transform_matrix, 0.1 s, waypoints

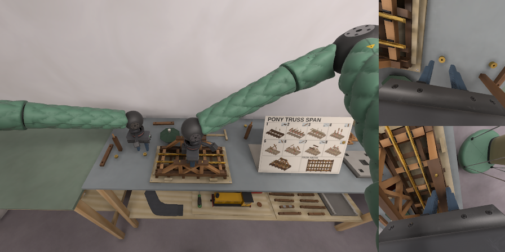R 529 0 1014, 0 0 -100, -100 -1 0, 21. L 653 273 942, 0 0 -100, -1 100 0, 38. Base. Head 1 43. Camera 147 6 1601, 73 2 -69, 3 -100 0
right matrix: 0.005 -1.000 0.002 0.529 -1.000 -0.005 -0.004 0.000 0.004 -0.002 -1.000 1.014; gripper: 0.021
left matrix: -1.000 -0.008 -0.003 0.653 -0.008 1.000 -0.001 0.273 0.003 -0.001 -1.000 0.942; gripper: 0.038
base: 0.000 0.000 0.000
head: 0.025 0.750

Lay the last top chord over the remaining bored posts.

right matrix: 0.005 -1.000 -0.001 0.529 -1.000 -0.005 -0.004 0.000 0.004 0.001 -1.000 1.013; gripper: 0.034
left matrix: -1.000 -0.008 -0.003 0.653 -0.008 1.000 0.000 0.273 0.003 0.000 -1.000 0.938
head: 0.023 0.749
